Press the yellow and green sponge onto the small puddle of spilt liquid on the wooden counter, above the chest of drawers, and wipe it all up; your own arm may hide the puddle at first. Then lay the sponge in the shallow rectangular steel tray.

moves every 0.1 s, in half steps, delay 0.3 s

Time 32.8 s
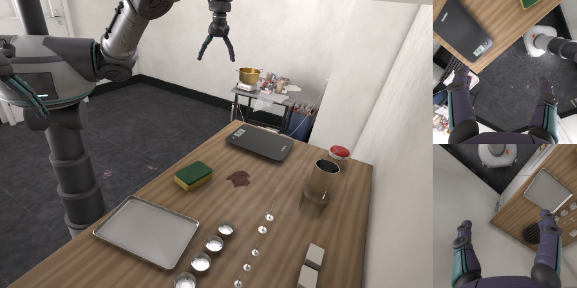C532 R419547339500600500598500521083t500450596i508549597m492549597e371502366 L504540433500600500402500478083t500550596i508451597m492451597e466501393

hold
L498508492498504501500
L495524482494510501500
L493540470490518503500
L491554457488526504500
L490564451487530505500
L489568449486530503500e496510484
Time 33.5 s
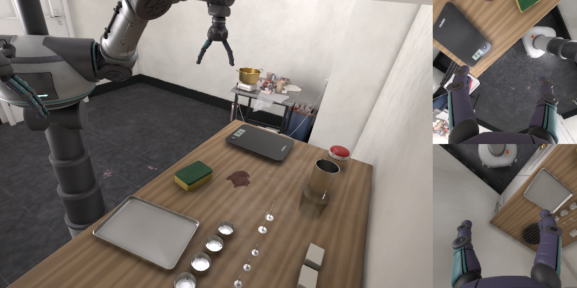C532 R419547339500600500598500521083t500450596i508549597m492549597e371502366 L503543431500600498402499482083t500550596i508451597m492451597e465501392

L489568449484530504500e501512484
L489568447484532504500
L490568446484532504500
L490568446484532504500
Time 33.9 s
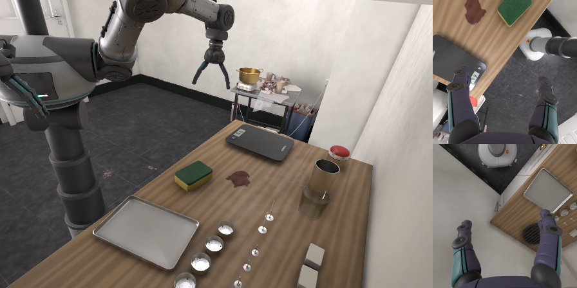C532 R419547339500600500598500521083t500450596i508549597m492549597e371502366 L501558420495599488400495506083t500550596i508451597m492451597e464503388

L489568449484530504500
L489568449487530505500e521520496
L489568449487532505500e524526494
L491566448484532504500e526526498
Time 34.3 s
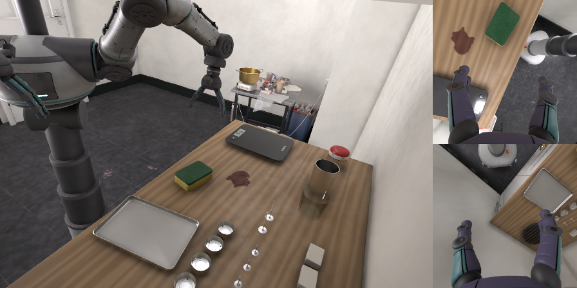C532 R419547339500600500598500521083t500450596i508549597m492549597e371502366 L499571409488597479404494527083t500550596i508451597m492451597e465504387

L491560453484530504500
L491550462486528503500
L492550463488526504500
L492558459490520503500
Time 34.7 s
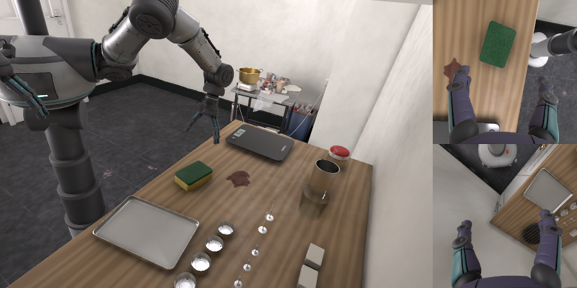C532 R419547339500600500598500521083t500450596i508549597m492549597e371502366 L496588396478593472415495552083t500550596i508451597m492451597e470509387

L492552463492516502500
L494536476494512501500
L497520486496506500500
L499510494498504501500
